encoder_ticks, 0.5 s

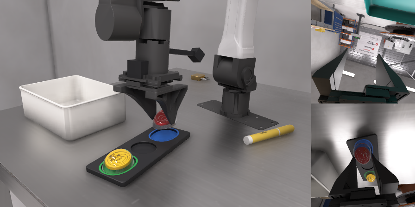R joints 3 -4 125 54 88 -16, 280 -293 46, 8 4 -100, -33 94 1, 41. L joints -1 -48 163 -8 88 2, 350 299 117, 96 -2 -30, 1 100 -4, 75. Camera 593 122 254, -55 -77 -33, -82 58 0
2085,1999,3474,2664,3047,1865,41,2033,1497,3907,1961,3046,2067,75

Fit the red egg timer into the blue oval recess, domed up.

2087,2013,3484,2633,3047,1867,31,2033,1497,3907,1961,3046,2067,75
